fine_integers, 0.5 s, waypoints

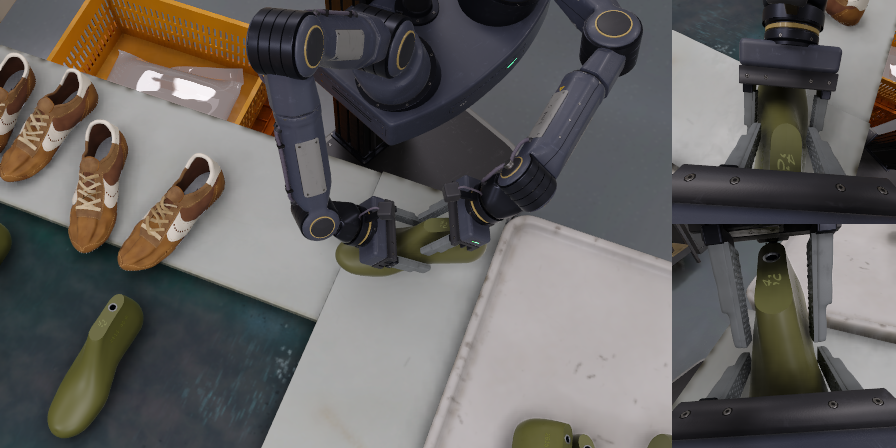R 340 -366 81, 53 59 -61, 74 -67 0, 77. L 347 -358 129, -44 -47 -76, -74 67 0, 53. Camera 759 -879 1534, -34 27 -90, 68 73 -4
33995,-36560,8124,-23181,-10247,-11397,7675,34719,-35773,12940,10022,-22625,3607,5253

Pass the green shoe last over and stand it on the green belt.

33918,-36502,8130,-23192,-10206,-11380,6560,34811,-35865,12927,9961,-22616,3661,7850
